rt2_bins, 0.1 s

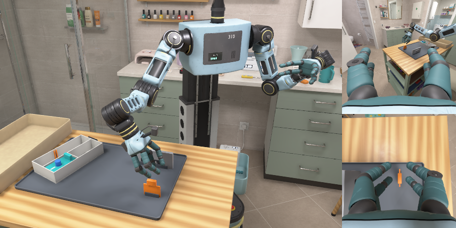R 546 -473 121, 33 43 -84, 80 -60 1, 30, tips 19 -23 131, 19 23 131, -19 23 131, -19 -23 131. L 415 170 321, 32 -95 -7, -95 -32 0, 112, tips 19 66 131, 19 -66 131, -19 -66 131, -19 66 131. Base. Camera 1293 -688 687, -85 31 -43, 35 94 -1

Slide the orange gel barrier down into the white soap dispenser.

0 129 128 121 130 129 128 186 128 128 128 128 128 128 128 128 128 128 128 128 128 128 128 128 128 128 0 128 128 128 128 128 128 128 128 128 128 128 128 128 128 128
